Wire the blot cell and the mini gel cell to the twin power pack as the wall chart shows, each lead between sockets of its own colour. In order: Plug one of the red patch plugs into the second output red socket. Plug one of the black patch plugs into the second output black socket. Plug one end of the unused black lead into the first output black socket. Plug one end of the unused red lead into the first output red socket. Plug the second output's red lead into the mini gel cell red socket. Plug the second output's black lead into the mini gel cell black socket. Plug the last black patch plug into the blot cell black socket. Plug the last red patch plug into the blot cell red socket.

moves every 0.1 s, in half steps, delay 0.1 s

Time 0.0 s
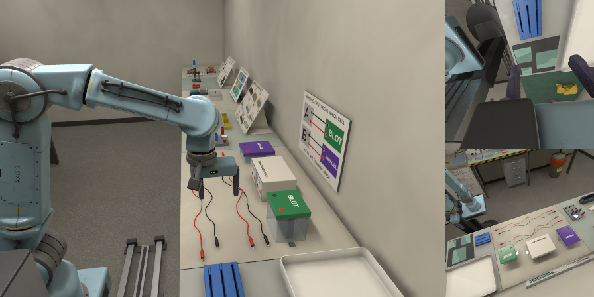C526 R488602394500600500599500511072e410530378

hold
B502500498
B507500495
B514500489
B522500483
B530501478
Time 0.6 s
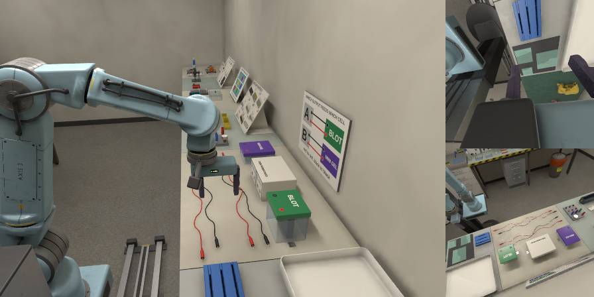C526 R488602395500600500600500509072e410530381

B536501473
B542502468
B547504465
B553505461
B557507458
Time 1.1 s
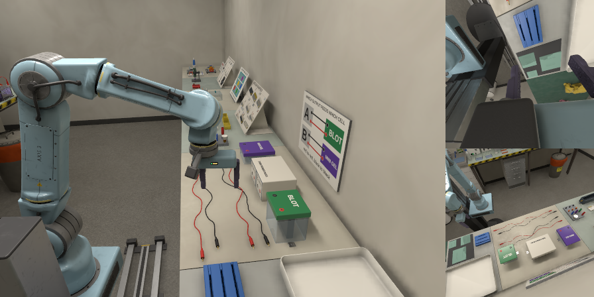C526 R488601406500600500600500497072e410530399

B561510455
B563513453
B565515451
B569518448
B567521449
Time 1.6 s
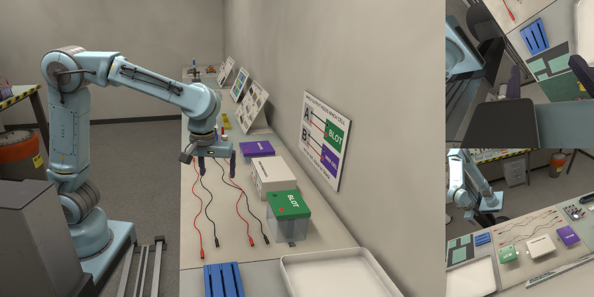C526 R486602423500600500598500479072e408530429

B565524450
B564526450
B561527451
B556528454
B553529456
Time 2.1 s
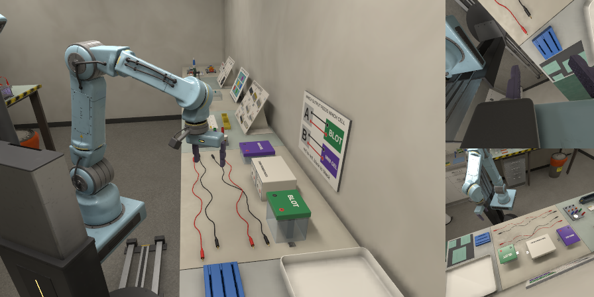C526 R480602441500600500592500461072e405530462

B549529458
B543527462
B536525466
B530522471
B525519476
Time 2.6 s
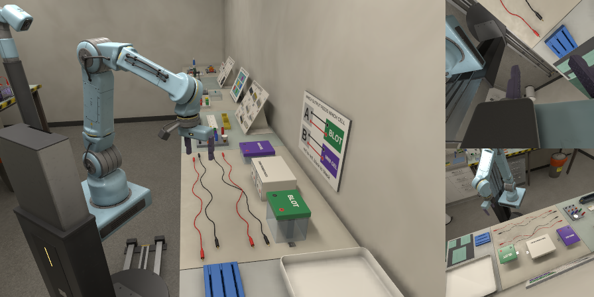C526 R472602454500600500585500447072e402530487

B519516481
B514511486
B508506492
hold
hold
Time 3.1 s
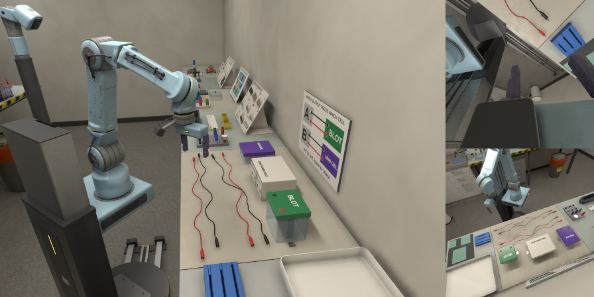C526 R469602458500600500582500443072e401530497

hold
hold
hold
hold
hold
R500508500e500508500
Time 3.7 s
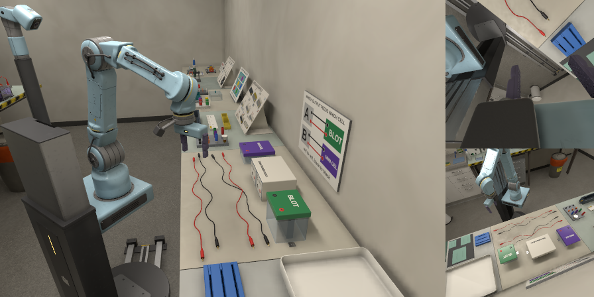C526 R469602458500600500582500443072e401530497

R500520500e500520500
R500532500e500534500
R500542500e500540500
R500552500e502542499
R500548500e502540499
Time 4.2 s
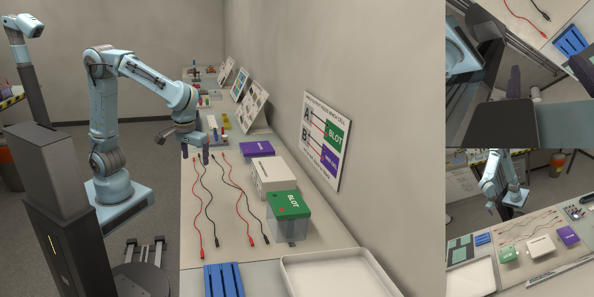C526 R469610458500600500582500443072e401536497

R500540500e500540500
R500538500e500540500
R500540500e500540500
R500542500e500540500
R500540500e500540500
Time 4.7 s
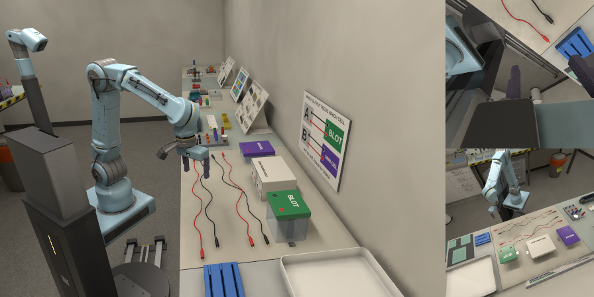C526 R469622458500600500582500443072e401547497

R500538500e500540500
R500538500e500540500
R500540500e500540500
R500540500e500540500
R500540500e500540500
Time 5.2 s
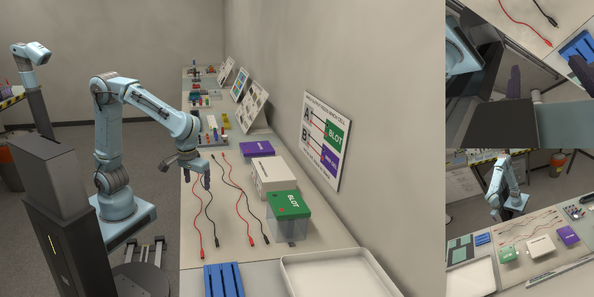C526 R469633458500600500582500443072e401558497

R500536500e500540502
R500528500e498540501
R500514500e496526501
hold
hold
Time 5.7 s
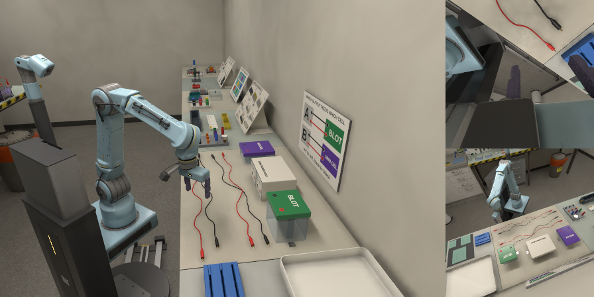C526 R469640458500600500582499443072e400569497

hold
hold
hold
R513506499500512498460
R525512498501526496460
R538520494503540495460
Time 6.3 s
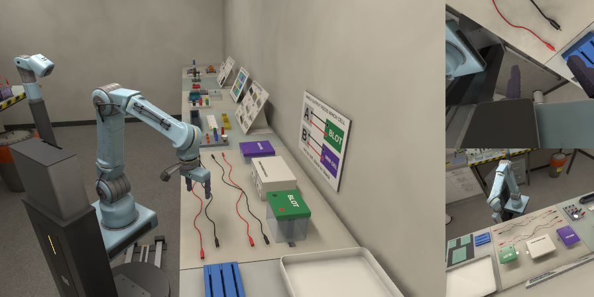C526 R471641458501600500578499437066e401569497

R547522492504550493468
R553526492502556492500
R553526494502556492500
R553528492502558490500
R551530491500558490500
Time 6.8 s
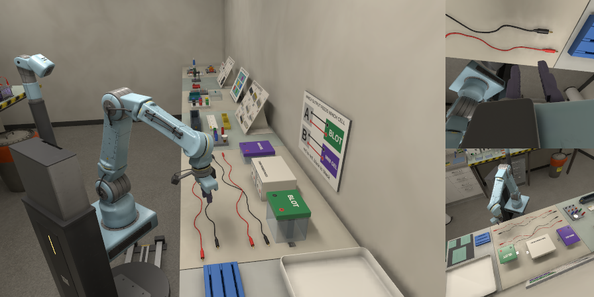C526 R484647456509600500539497408028e410572493

R549528493500556492500
R549528491500556492500
R549530491498556491500
R549532493498556491500
R549532491498556491500
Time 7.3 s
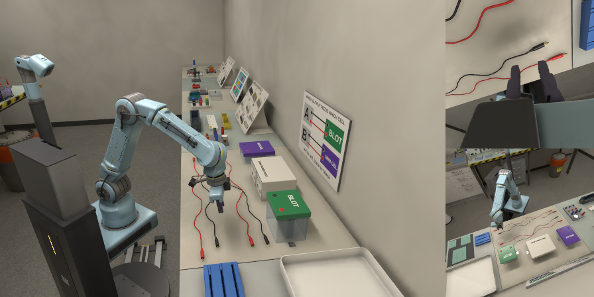C526 R498655453515599493486495401028e421576492

R547532490498558491500
R545532490496556493500
R545534490496556493500
R545534490496556493500
R545534492494558492500
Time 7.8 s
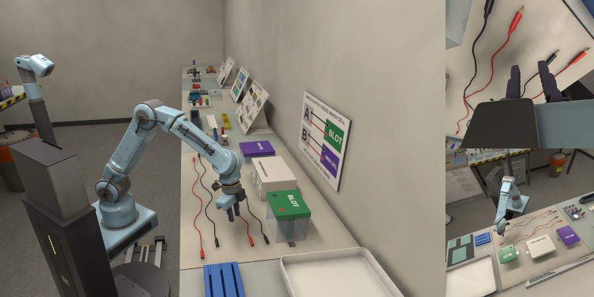C526 R511664450516597482436496423028e435583495

R543536491494556492500
R541536491494556492500e553542518
R541536491494556492500e556548517
R539534493496552493500e555550521
R532528493495542495500e545546519
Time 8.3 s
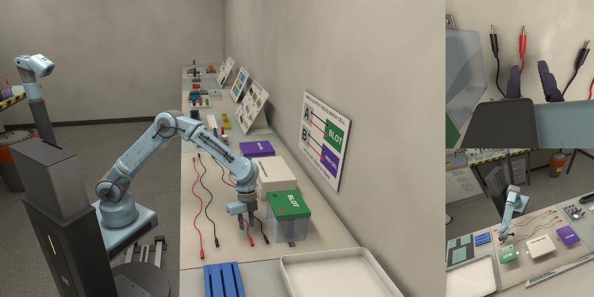C526 R523674448509595469406498466028e451594501

R522520495497530497500
R511508498499516498500
hold
hold
hold
hold
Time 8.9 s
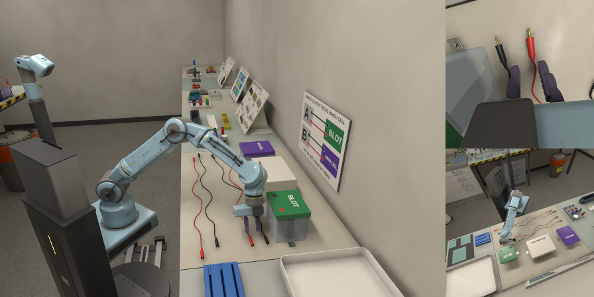C526 R527677447505594466401500485028e458602504

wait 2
R488514483
R479526468500502500500
R485534468
R496534481
R498522491
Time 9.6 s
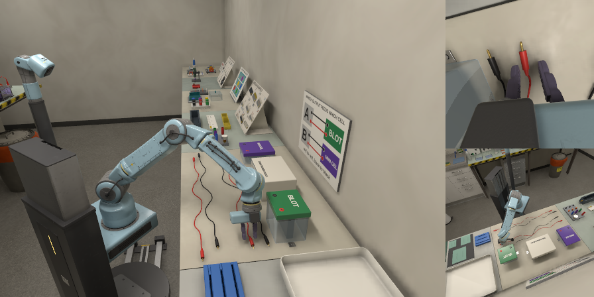C526 R524682442505594466401500486028e459603501

R499506498
R500502500
R500502500500500500472
hold
hold
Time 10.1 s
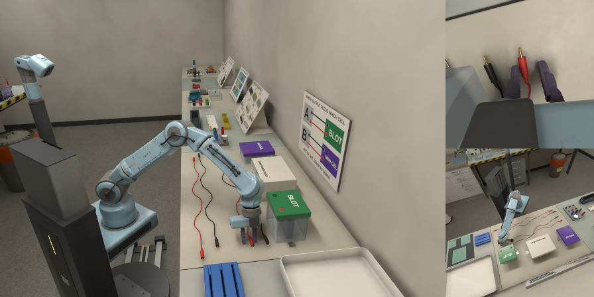C526 R524685441505594466401500486026e459604500

hold
hold
hold
hold
hold
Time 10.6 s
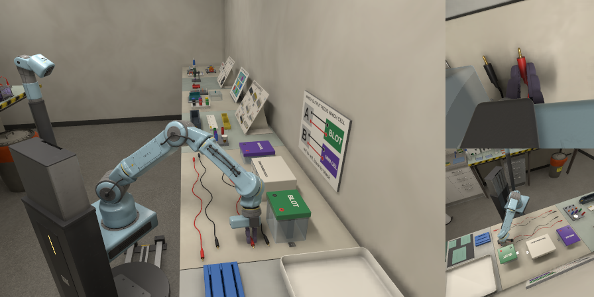C526 R524685441505594466401500486011e459604500

R501482504500490500500
R502462511500478500500
R503458530500466500500
R507468551500456500500
R507476567500450500500
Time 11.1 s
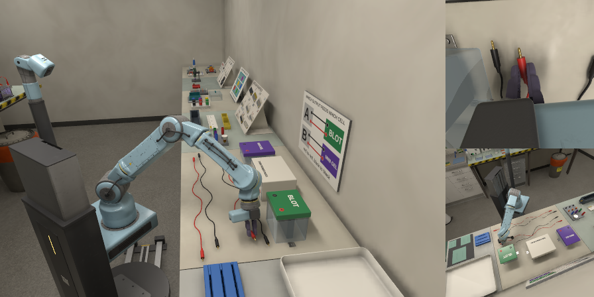C526 R524678446511594468406500466011e455599501

R506484573500448500500
R505490575500450500500
R505492575500450498500
R506494573500448498500
R505496575500448500500
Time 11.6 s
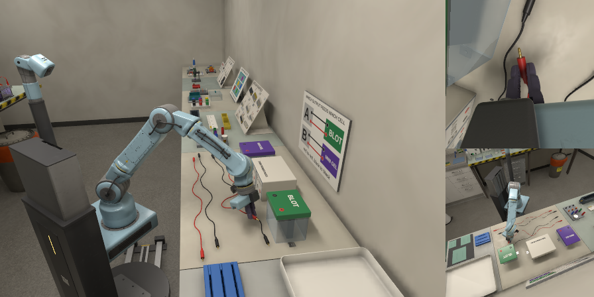C526 R526674466526594476433500426011e446590504

R505500575502448500500
R505502577502448500500
R504504573500450500500
R505506577500448500500
R504506573500450500500
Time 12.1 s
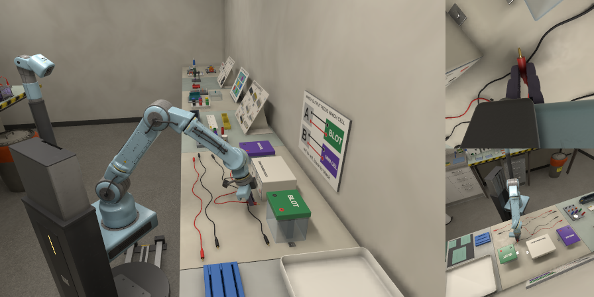C526 R528675487534594491476500403011e441586503

R503508568500454500500
R501506556502464500500
R502506537502474500500
R502502519500486498500
hold
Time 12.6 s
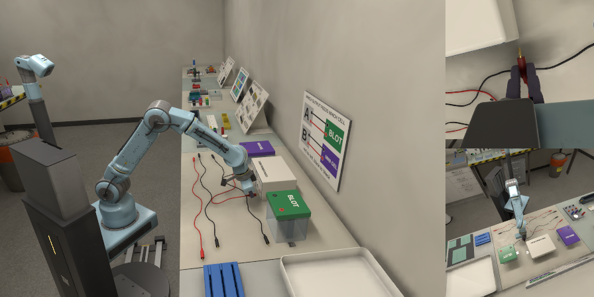C526 R529676501534594504511500401011e441586501

hold
hold
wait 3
R498504516500500502500
R497508532
R500510535
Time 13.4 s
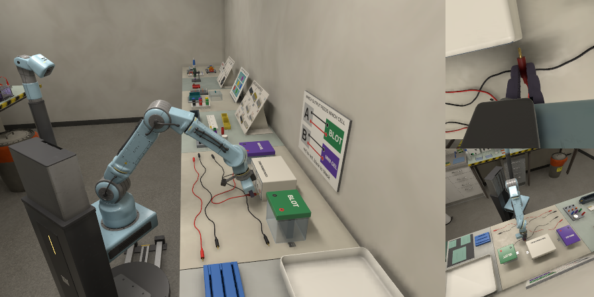C526 R528677503535594504511500401011e441586501

R507506524
R519504517
R527500508
R530500503
R530502503
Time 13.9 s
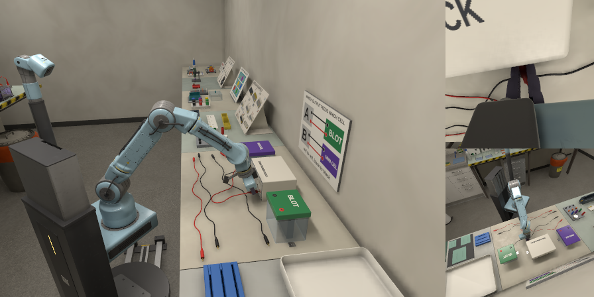C526 R532678509534594504512500401011e444589505

R526502502
hold
hold
R508502500501498496500
R502502499501498496511
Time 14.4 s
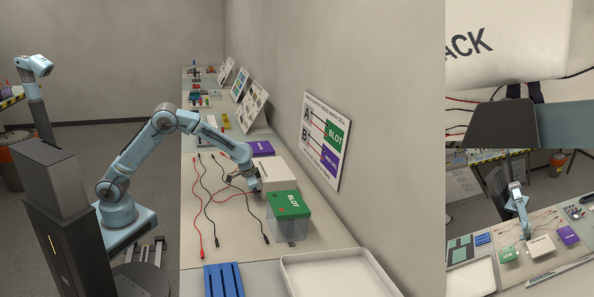C526 R534678509532595504511500401011e447590505

R500502498
hold
hold
hold
hold
R493480496502508500500
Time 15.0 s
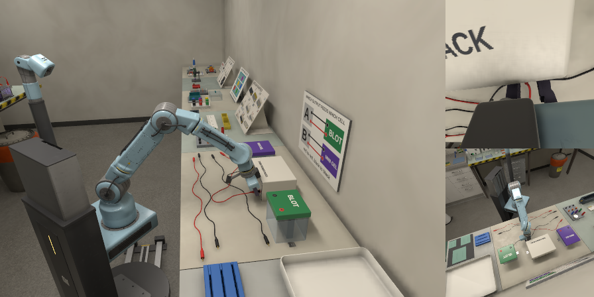C526 R534678509534594504512500401022e446590505

R488462491503518503500
R489454469503532503500
R496460448505544503495
R499464432509550504500
R503472427509548504500e500500484
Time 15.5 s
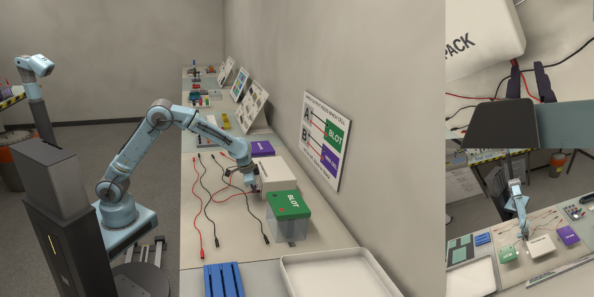C526 R532670503533595500489504401021e442586506

R503482423507550504500e506504481
R503488423508550502500e509508486
R505496427508548502500e513512487
R505502423508550500500
R505508425508550500500
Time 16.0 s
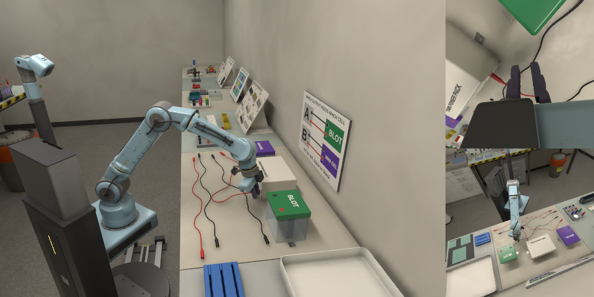C526 R532665482528596493444511418017e443588502

R503512423510552500500
R505518423509550498500
R505522425507548497500
R504524429509548498500
R503524433509546498500
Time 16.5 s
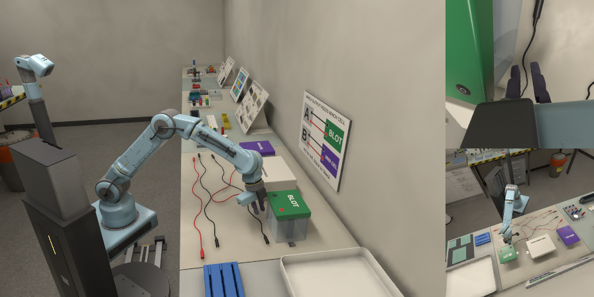C526 R534669461525596489413517454017e450594497

R502520445507538497500
R503514462502526499500
R501508480500514498500
hold
R500498500
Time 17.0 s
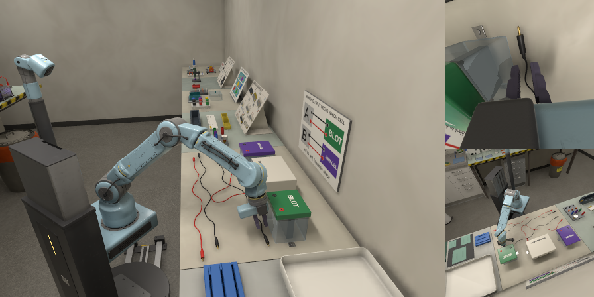C526 R534673448523596486404521484017e454599493

hold
hold
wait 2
R504512493
R508526483
R513536478
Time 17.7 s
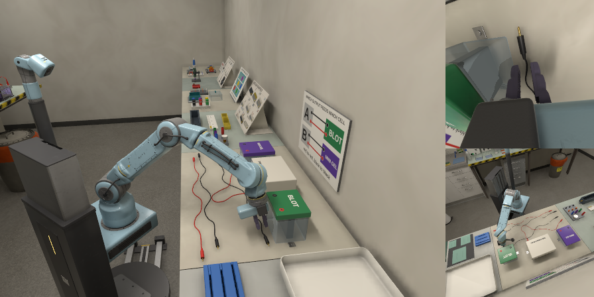C526 R534674448523596486404521484017e455600492

R513538480
R509534488
R504526493500500502497
R495514497497502505500
R482508496492502508500
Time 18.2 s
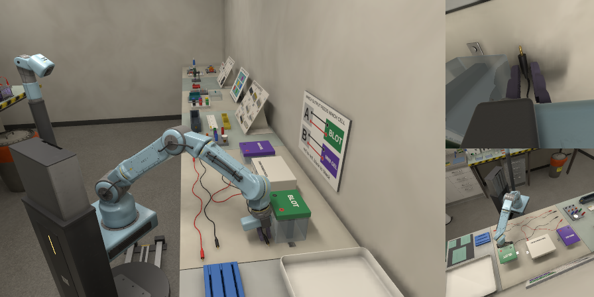C526 R537683444523596486404520483017e459606489

R480504497488502509500
R482502496485502513500
R484502498484502515500
R484502496483500512500
R486504497485500511500
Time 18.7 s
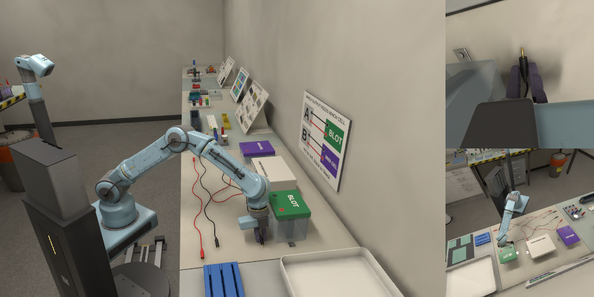C526 R532684443512596475402508484014e461607495

R490502498490500510500
R494502499492500506500
hold
hold
R500500500500500500493
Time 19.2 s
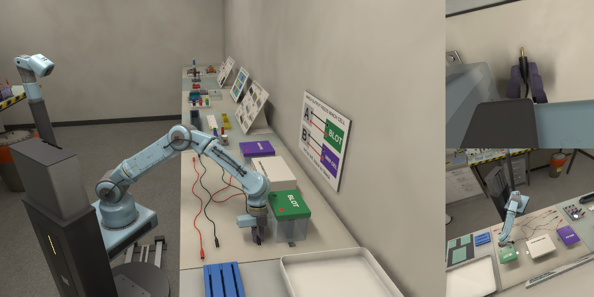C526 R530685442506594466401500483014e462608500

R500500500500500500493
R500500500500500500487
hold
hold
hold
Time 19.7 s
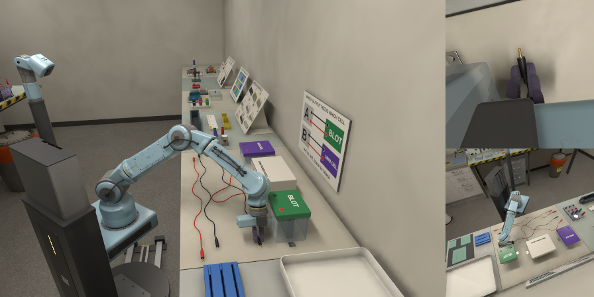C526 R530685442506594466401500483011e462608500

hold
hold
R501478504500488500500
R500456516500474500500
R498452545500460500500
R499466574502450500500
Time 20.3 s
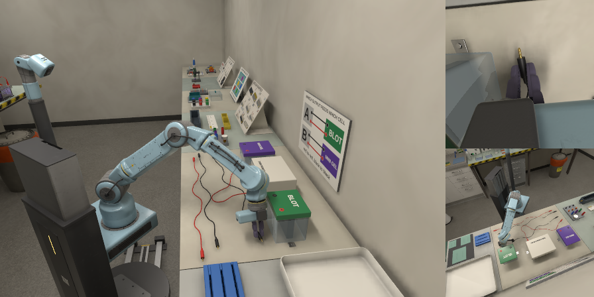C526 R530679445510594467405500470011e460604500

R497472592502446500500
R496478596500444500500
R496484598500442500500
R495488600500442500500
R494492599500442500500
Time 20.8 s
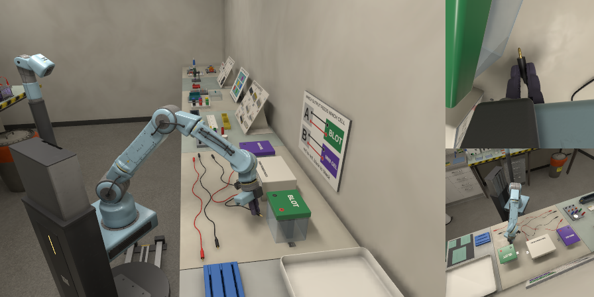C526 R530673470525594477433500426011e448591505

R494498597502444500500
R494500597502442500500
R494502595500444500500
R494504597500444500500
R494506595502446500500e492496490
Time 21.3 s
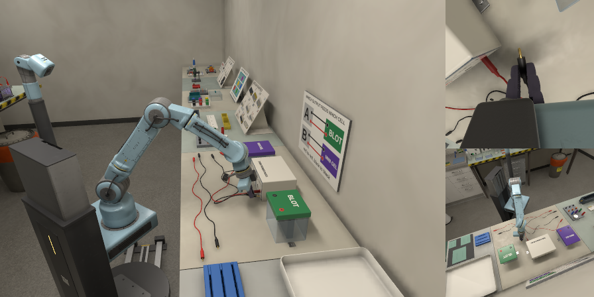C526 R528672497533594493481499402011e440585507

R495504577502456500500
R497504551500470500500
R498502528500484500500
hold
hold
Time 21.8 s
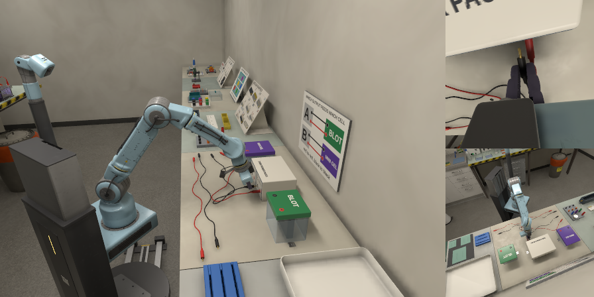C526 R527673512534594504512500401011e440585506

hold
hold
hold
hold
R498508518
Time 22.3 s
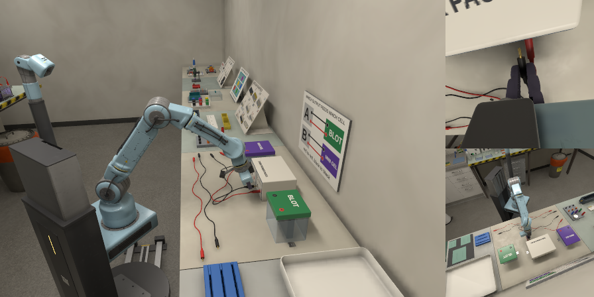C526 R527673512534594504512500401011e440585506

R498516536
R502520535
R508520520
R518514512
R527506508
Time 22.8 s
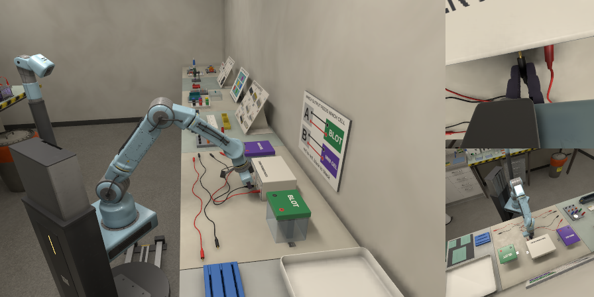C526 R528678519534594504512500401011e442586510

R532500503
R532500503
R524500502500500498500
hold
hold
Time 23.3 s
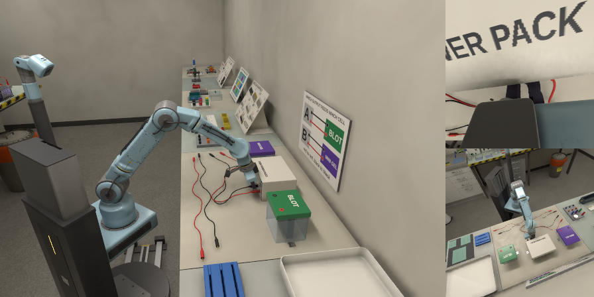C526 R533678520532595504511500401011e446590511

hold
R510500500
R502500499501498496511
hold
R500500498
R500500498
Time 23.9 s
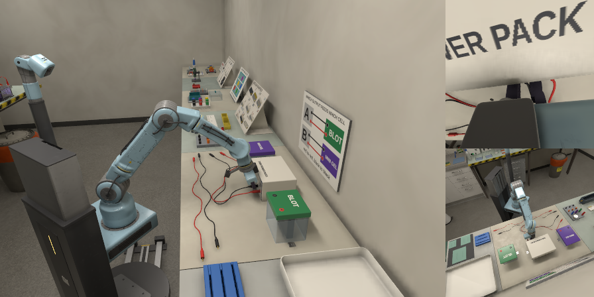C526 R533678520532595504512501401017e446590510

hold
hold
R491480502500492500500
R479460512500482500500
R461458536500470500500
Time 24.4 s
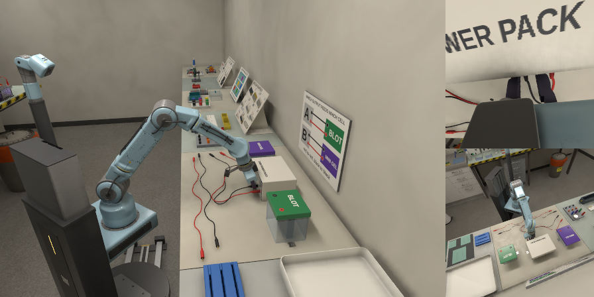C526 R531675520533594506516501401022e445589510

R446472564500460500506
R437482578500458500500
R434488581500458500500
R434490581500458500500
R434492581500458500500
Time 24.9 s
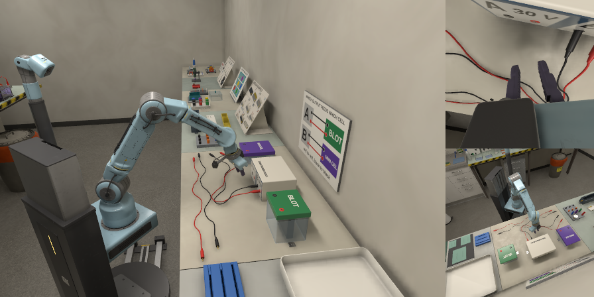C526 R516669539529594517551500414028e434581509

R434496583502458500500
R436500582502458500500
R436504580500458500500
R434506583500458500500
R434508583500458500500e502500509
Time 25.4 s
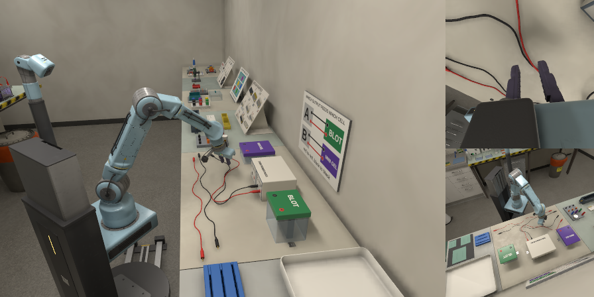C526 R498669562520594527581500441028e429578512

R434510579500458500500e508504508
R434514579502456500500e510506517
R432516581502456500500e513510524
R434518579500458500500e518512527
R434520579500458500500e522516530
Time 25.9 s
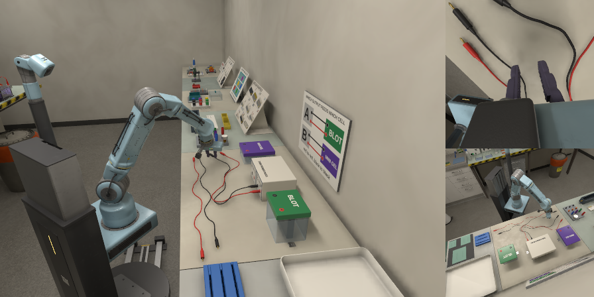C526 R480672584507594533598500478028e430579517

R437520578500460500500
R441518570500462500500
R452516559502468500500
R468512540502480500500
R483506519500490500500
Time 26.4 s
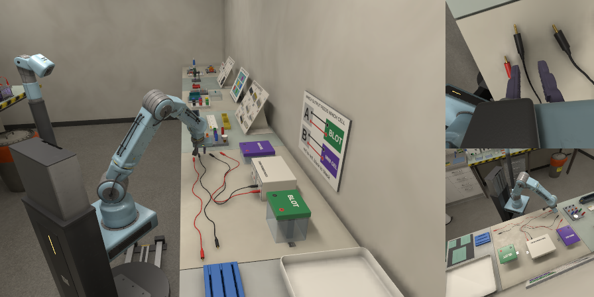C526 R465677603496594534599500513028e436583526

hold
R500500500
hold
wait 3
R503516515
R505532530
